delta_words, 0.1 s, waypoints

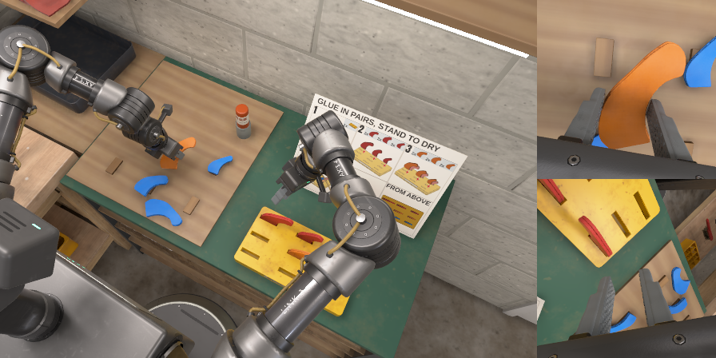R 41 927 406, -45 87 -18, -66 -47 -59, 28. L -275 1011 591, 14 95 26, 82 3 -57, 45. Base. Camera 1116, 1 90 44, 100 -1 0

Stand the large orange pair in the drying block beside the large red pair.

R left 27 up 19 away 47 tipnear 6 cw 8 tipleft 9 L right 42 up 14 near 21 tipaway 7 cw 12 tipright 2 close 5 B500500499
